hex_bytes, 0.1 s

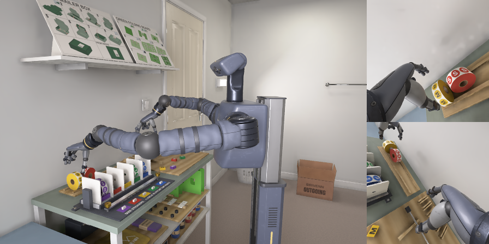R -212 300 1397, 0 100 0, -100 0 -1, 90, tips 15 -6 124, 24 99 126, 7 99 125, -10 40 66, -21 39 59. L -491 373 1068, -30 95 -4, 86 25 -44, 87, tips 15 4 124, 24 -98 125, 6 -98 125, -10 -40 66, -21 -39 60. Base. Camera 492, 0 16 99, 100 0 0

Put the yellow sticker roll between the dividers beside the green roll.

8008008008008008000FB80080080080080080080080080080080080080080080080080181C80080080016E800800800800800800800800800800800800800800800800800800
